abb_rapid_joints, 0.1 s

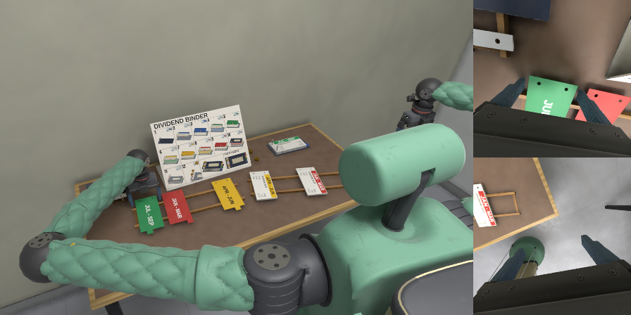R joints 3 109 2 122 108 -84 31, 550 -526 288, 0 0 -100, 0 -100 0, 110. L joints 77 68 -87 98 84 -81 36, 748 515 23, -1 0 -100, 9 -100 0, 102. Torso joints 577. Base. Camera -267 434 996, 75 -23 -61, -28 -96 2
T_ROB_R: MoveAbsJ [2.9,108.7,1.5,122.5,108.1,-83.5,31.3], vmax, fine, tool0;
T_ROB_R: g_MoveTo 110.0;
T_ROB_L: MoveAbsJ [77.0,68.3,-87.3,98.3,83.8,-81.3,35.6], vmax, fine, tool0;
T_ROB_L: g_MoveTo 101.7;
Set_torso [577.1];
Set_base [0.0,0.0,0.0];

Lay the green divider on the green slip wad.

T_ROB_L: MoveAbsJ [76.9,68.4,-87.3,98.5,83.5,-81.0,35.3], vmax, fine, tool0;
T_ROB_L: g_MoveTo 84.7;
